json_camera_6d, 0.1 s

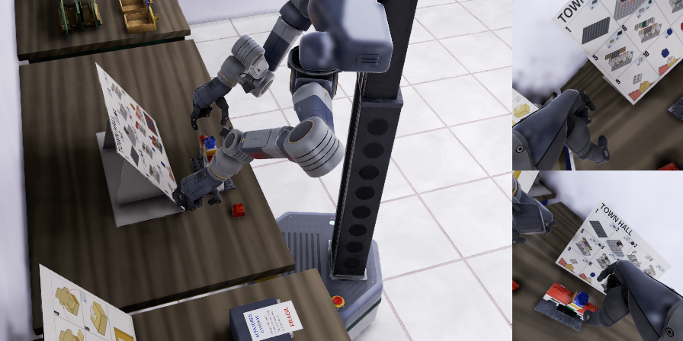R -130 -130 1656, -3 72 69, -95 19 -23, 42, tips 15 7 124, 15 86 125, 7 44 74, -10 41 65, -22 40 58. L -152 91 1557, -1 72 69, 99 -8 11, 34, tips 15 -13 110, 15 -81 111, 6 -43 74, -10 -40 66, -21 -39 60. Base. Camera 1243, 1 -72 -69
{"right": {"position": [-0.130, -0.130, 1.656], "rotation": [0.296, 0.665, -0.685, -0.955, 0.187, -0.231], "gripper": 0.042, "thumb": [0.015, 0.007, 0.124], "index": [0.015, 0.086, 0.125], "middle": [0.007, 0.044, 0.074], "ring": [-0.010, 0.041, 0.065], "little": [-0.022, 0.040, 0.058]}, "left": {"position": [-0.152, 0.091, 1.557], "rotation": [-0.135, -0.684, 0.717, 0.991, -0.084, 0.105], "gripper": 0.034, "thumb": [0.015, -0.013, 0.110], "index": [0.015, -0.081, 0.111], "middle": [0.006, -0.043, 0.074], "ring": [-0.010, -0.040, 0.066], "little": [-0.021, -0.039, 0.060]}, "base": [0.000, 0.000, 0.000]}

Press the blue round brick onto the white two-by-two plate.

{"right": {"position": [-0.131, -0.137, 1.650], "rotation": [0.295, 0.666, -0.685, -0.955, 0.187, -0.230], "gripper": 0.042, "thumb": [0.015, 0.007, 0.124], "index": [0.015, 0.086, 0.125], "middle": [0.007, 0.044, 0.074], "ring": [-0.010, 0.040, 0.066], "little": [-0.022, 0.040, 0.058]}, "left": {"position": [-0.152, 0.091, 1.557], "rotation": [-0.134, -0.684, 0.717, 0.991, -0.084, 0.105], "gripper": 0.035, "thumb": [0.015, -0.013, 0.110], "index": [0.015, -0.081, 0.111], "middle": [0.006, -0.044, 0.074], "ring": [-0.010, -0.040, 0.065], "little": [-0.021, -0.039, 0.060]}, "base": [0.000, 0.000, 0.000]}
